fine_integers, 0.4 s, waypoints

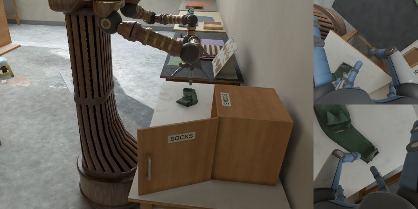R 537 168 887, 0 -1 -100, 1 100 -1, 50, tips 0 -35 179, 146 0 158, 0 35 179, -144 0 160. L 514 434 979, 0 0 -100, 5 100 0, 40, tips 0 30 179, 146 0 158, 0 -29 179, -145 0 158. Base. Camera 505 -1692 1655, -10 88 -46, 99 12 2
53674,16827,88746,-160,-31413,87,4970,0,-3470,17872,14590,1,15764,-31,3460,17915,-14386,4,15956,51423,43370,97881,-856,-31392,-7,3979,0,2996,17905,14583,1,15761,-23,-2943,17902,-14547,0,15769,0,0,0

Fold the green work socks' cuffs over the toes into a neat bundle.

53539,18571,88956,1334,-31353,-10,4961,0,-3431,17860,14582,2,15772,-30,3450,17919,-14655,3,15697,51420,43350,97875,-856,-31396,-12,3961,0,3005,17910,14558,1,15774,-24,-2986,17908,-14578,0,15742,-8,-2,0
